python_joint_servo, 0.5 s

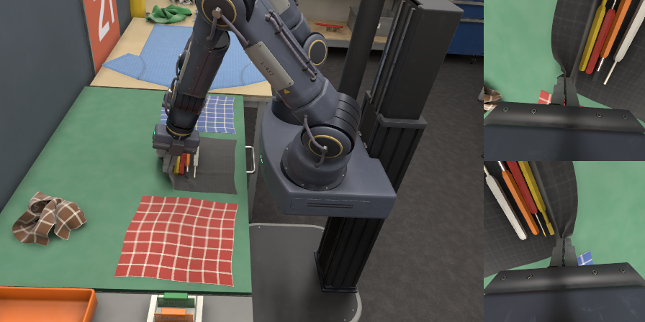R joints -32 45 -21 120 -46 12 -19, 429 -106 789, 25 0 -97, 95 -18 25, 2. L joints -19 45 1 118 -73 26 7, 430 78 789, 26 1 -97, -95 -18 -26, 2. Torso joints 474. Base. Camera 294 875 1443, -6 -79 -61, -100 2 7
right.servo_j([-0.563, 0.788, -0.359, 2.093, -0.808, 0.217, -0.329])
right.gripper.move(0.002)
left.servo_j([-0.323, 0.791, 0.024, 2.062, -1.279, 0.456, 0.114])
left.gripper.move(0.002)
torso.move(0.474)
base.move(0.000, 0.000, 0.000)

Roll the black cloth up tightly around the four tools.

right.servo_j([-1.061, 1.041, -0.863, 2.300, -0.779, -0.286, -0.247])
right.gripper.move(0.000)
left.servo_j([-0.438, 0.797, -0.040, 2.262, -1.984, 0.496, 0.754])
